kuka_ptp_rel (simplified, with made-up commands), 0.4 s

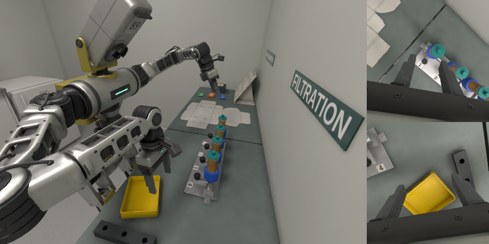R joints 82 55 -80 132 -99 94 82, 349 -180 188, 13 -1 -99, -11 -99 0, 80. L joints 129 69 -109 118 -94 94 76, 426 334 329, 36 21 -91, 50 -86 0, 41. Torso joints 415. Base. Camera 534 -532 594, -27 84 -46, 95 31 1

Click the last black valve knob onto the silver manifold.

R: PTP_REL {A1 -1.21, A2 8.54, A3 1.62, A4 -1.00, A5 6.09, A6 0.70, A7 -1.75}
